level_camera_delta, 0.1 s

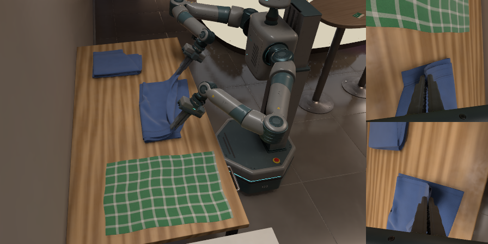R -18 1086 1578, -58 81 -12, 79 59 16, 3. L -40 1111 1150, -60 79 -12, -77 -61 -15, 5. Base. Camera 1972, 0 68 73, 100 0 0

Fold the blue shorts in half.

R520524504499500505498 L511512502499500506499 B500500500
